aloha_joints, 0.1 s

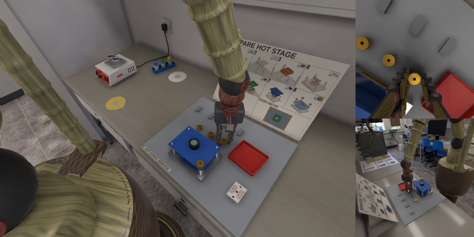R joints -53 23 40 90 0 26 -44, 352 424 42, 0 0 -100, 99 13 0, 23. Torso joints 256. Base. Camera 335 0 615, -25 64 -73, 96 25 -10
[-0.921, 0.404, 0.706, 1.574, -0.001, 0.455, -0.776, 0.17, 0.256, 0.000, 0.000, 0.000]

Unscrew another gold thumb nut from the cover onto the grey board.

[-0.920, 0.418, 0.712, 1.566, 0.001, 0.444, -0.759, 0.15, 0.256, 0.000, 0.000, 0.000]
